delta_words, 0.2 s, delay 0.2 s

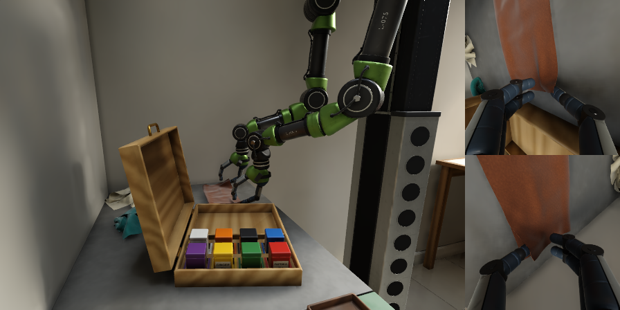R -34 365 1101, -57 82 -2, -82 -57 -3, 24, tips 0 -21 146, 12 20 147, -12 20 146. L 28 365 871, -57 82 5, 82 57 -6, 24, tips 0 21 145, 12 -20 146, -12 -20 147. Base. Camera 399, 0 22 98, 100 0 0

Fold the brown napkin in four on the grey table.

R right 40 up 8 away 3 tipaway 0 open 6t500498500i500503500m500503500 L right 36 up 8 away 13 tipaway 0 open 6t500503500i500497500m500497500 B500500500
